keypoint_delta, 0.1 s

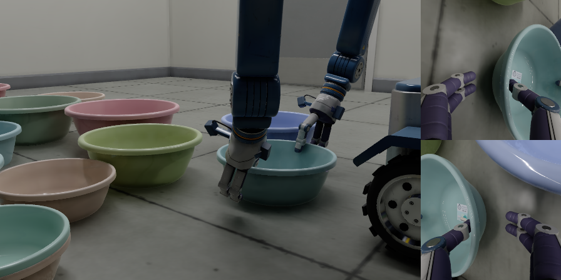R 236 261 989, -44 87 -23, 55 46 69, 50, tips 0 -35 145, 12 33 146, -12 33 146. L 64 263 770, -2 80 60, 53 -50 68, 50, tips 0 34 145, 12 -33 146, -12 -33 147. Camera 330, 0 23 97, 100 0 0

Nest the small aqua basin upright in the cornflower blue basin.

R504500506500500500500500500t500500499i500500500m500500500 L497500495502498503497502497t500501499i500500500m500500500
